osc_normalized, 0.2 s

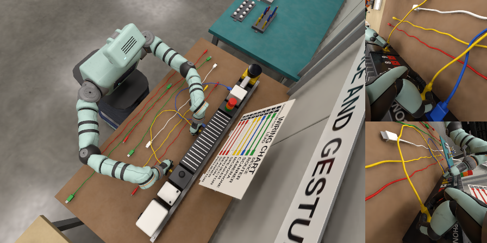R 696 -272 41, 37 2 -93, -6 100 0, 2, tips 15 28 89, 15 48 91, 5 38 53. L 697 -7 40, 34 35 -87, -1 93 37, 1, tips 15 -29 90, 15 -49 91, 5 -38 52. Base. Camera 778 -371 1025, -17 33 -93, 81 58 6

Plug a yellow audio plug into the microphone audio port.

[0.026, -0.010, -0.006, 0.000, 0.000, 0.000, 0.99, 0.004, 0.028, -0.021, 0.005, -0.025, -0.026, 0.000, 0.000, 0.000, 0.026, 0.005, 0.002, 0.000, 0.000, 0.000, 1.00, 0.003, -0.026, -0.018, 0.006, 0.024, -0.024, 0.000, 0.000, 0.000, 0.000, 0.000, 0.000]
